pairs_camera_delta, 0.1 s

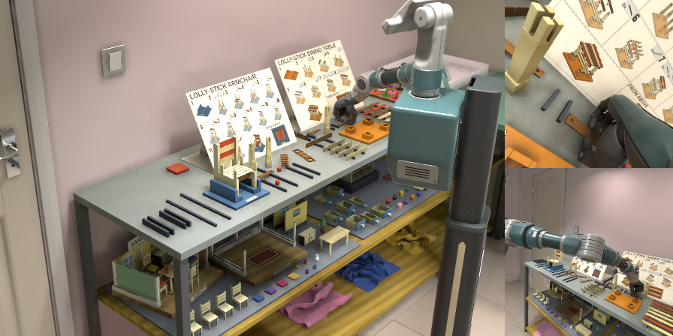R 353 -169 2758, 12 84 53, -72 -30 63, 6, tips 18 32 107, 18 60 109, 6 44 65, -10 41 58, -22 41 53. Base. Camera 1037, 1 -90 -43

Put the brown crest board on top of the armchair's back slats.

position x=+0 y=-4 z=-2 grip=-6 thumb thumb_x=+0 thumb_y=+4 thumb_z=-2 index index_x=+1 index_y=-6 index_z=-2 middle middle_x=+0 middle_y=+0 middle_z=-1 ring ring_x=-1 ring_y=+1 ring_z=-1 little little_x=+0 little_y=+0 little_z=+0 | base forward=+0 left=+0 turn_left=+0.0
